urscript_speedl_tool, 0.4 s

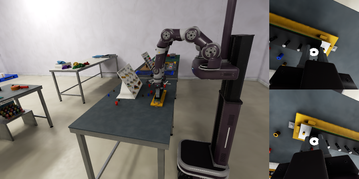R 224 498 1284, 0 100 0, 18 0 -98, 26. L 166 499 1102, 0 100 1, -16 1 -99, 25. Base. Camera 569, -3 36 93, 100 7 0

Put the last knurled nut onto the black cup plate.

speedl(in_tool([0.000, 0.000, 0.000, 0.00, 0.00, -1.01]), a=5) # right
rq_move(145) # right
speedl(in_tool([0.000, 0.000, 0.002, 0.00, 0.00, -1.01]), a=5) # left
rq_move(146) # left
set_base([0.000, 0.000, 0.000])
